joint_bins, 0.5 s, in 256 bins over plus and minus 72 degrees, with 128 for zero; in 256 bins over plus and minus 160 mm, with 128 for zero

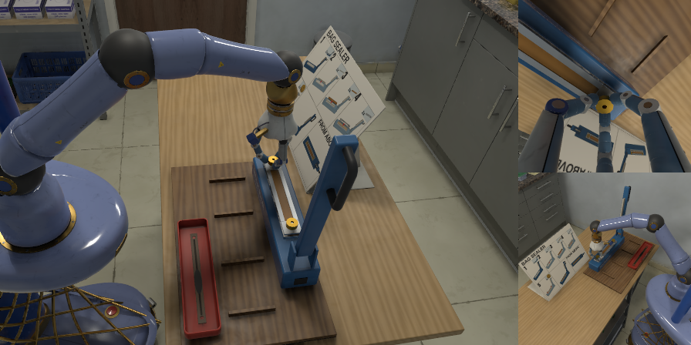R joints -15 42 28 75 -19 69 -78, 526 290 108, -1 0 -100, -52 85 0, 20, tips 0 -18 145, 16 8 145, -15 9 146. Torso joints 457. Base. Camera 619 -518 818, -11 72 -68, 97 21 7

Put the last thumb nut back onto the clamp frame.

115 125 105 128 144 125 223 9 128 128 128 128 129 129 128 128 128 128 128 128 128
